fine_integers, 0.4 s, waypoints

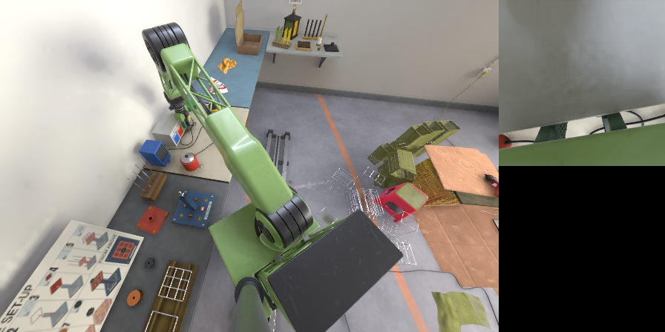R 994 94 41, 0 -1 -100, 75 -66 0, 36. Base. Camera -1 159 922, 45 -27 -85, -51 -86 0
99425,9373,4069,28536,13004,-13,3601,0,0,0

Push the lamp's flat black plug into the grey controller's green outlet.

99298,9422,4087,28591,13114,-32,5027,0,0,0
